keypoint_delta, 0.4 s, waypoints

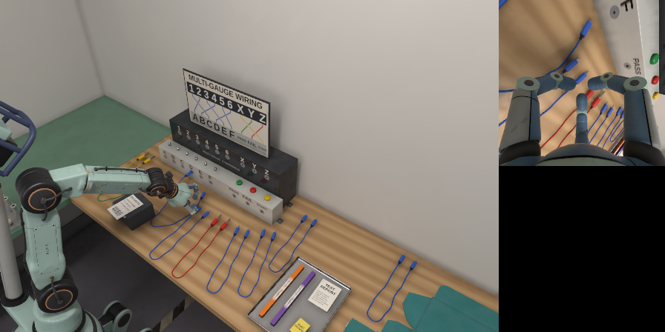R -243 1106 1091, 37 83 43, 93 -30 -21, 21, tips 0 -19 133, 16 9 133, -16 9 133. Base. Camera 1186, -2 65 76, 100 3 0

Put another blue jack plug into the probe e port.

R522512480493505491485511493t500500500i500500500m500500500 B500500500
